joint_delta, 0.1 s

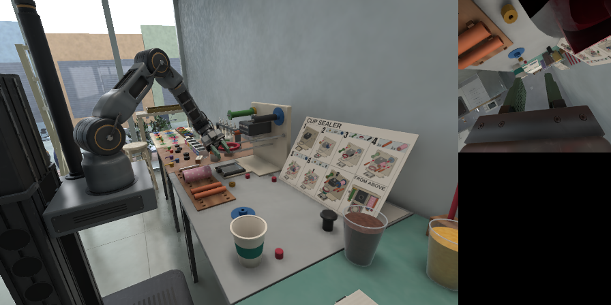R joints -28 41 106 -60 70 -10, 488 53 159, 19 -82 -53, 94 0 33, 36. Torso joints 510. Base. Camera 151 -766 452, 39 87 -32, 90 -43 -7

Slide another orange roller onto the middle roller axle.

R523514483563518511500
